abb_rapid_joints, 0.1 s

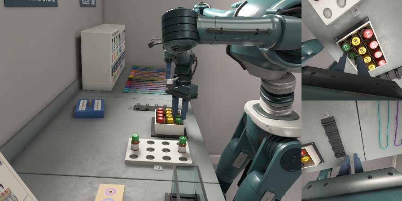R joints 107 68 -117 129 -92 78 -120, 344 -266 138, -1 0 -100, -1 -100 0, 13. L joints 91 15 -113 116 -100 69 -31, 309 16 61, 0 1 -100, 71 -70 -1, 30. Torso joints 467. Base. Camera 414 942 426, 0 -95 -32, -100 -2 5
T_ROB_R: MoveAbsJ [106.7,67.6,-116.5,128.8,-91.8,77.9,-119.8], vmax, fine, tool0;
T_ROB_R: g_MoveTo 13.5;
T_ROB_L: MoveAbsJ [91.0,14.7,-113.4,116.5,-99.6,69.5,-31.1], vmax, fine, tool0;
T_ROB_L: g_MoveTo 29.5;
Set_torso [467.2];
Set_base [0.0,0.0,0.0];

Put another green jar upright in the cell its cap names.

T_ROB_L: MoveAbsJ [92.1,15.1,-112.4,117.2,-98.3,70.2,-31.2], vmax, fine, tool0;
